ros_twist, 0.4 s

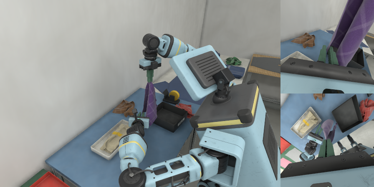R 498 32 370, 0 2 -100, -42 -91 -1, 2. L 530 67 143, 40 -90 -17, -91 -41 0, 10. Base. Camera 37 838 821, 47 -72 -50, -84 -54 -1

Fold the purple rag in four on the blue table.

right_twist: {linear: {x: 0.000, y: 0.000, z: 0.000}, angular: {x: 0.00, y: 0.00, z: 0.00}}
right_gripper: {position: 0.003}
left_twist: {linear: {x: 0.001, y: 0.001, z: 0.000}, angular: {x: 0.00, y: 0.00, z: 0.00}}
left_gripper: {position: 0.000}
cmd_vel: {linear: {x: 0.000, y: 0.000}, angular: {z: 0.000}}
